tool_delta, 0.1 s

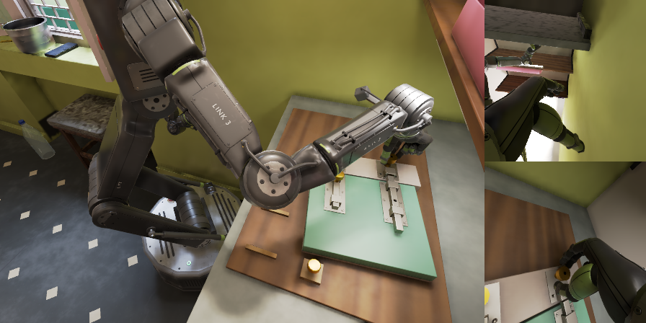R 366 471 466, -2 100 -1, 83 2 56, 33, tips 15 23 124, 24 71 125, 6 71 125, -10 41 62, -22 39 56. L -131 547 919, 47 -73 50, -76 -3 65, 96, tips 15 12 123, 21 -106 124, 4 -106 125, -13 -107 122, -28 -104 102. Base. Camera 1344, -2 72 70, 100 3 0

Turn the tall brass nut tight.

R499499500499499453501t500500500i500500500m500499500r500500502l501500503 L500500500 B500500500
